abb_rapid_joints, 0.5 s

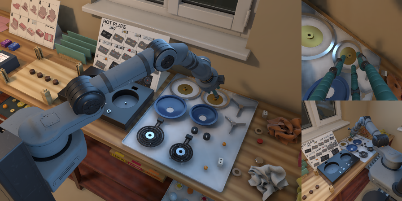R joints 21 9 71 61 27 20 42, 787 -336 77, 55 -14 -82, 79 -21 57, 43. Torso joints 830. Base. Camera -228 -544 982, 62 35 -70, 50 -87 1
MoveAbsJ [20.7,9.1,70.9,60.7,26.6,19.8,42.3], vmax, fine, tool0;
g_MoveTo 43.1;
Set_torso [830.0];
Set_base [0.0,0.0,0.0];

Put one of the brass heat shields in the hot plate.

MoveAbsJ [20.9,8.8,71.6,60.1,27.7,19.3,41.6], vmax, fine, tool0;
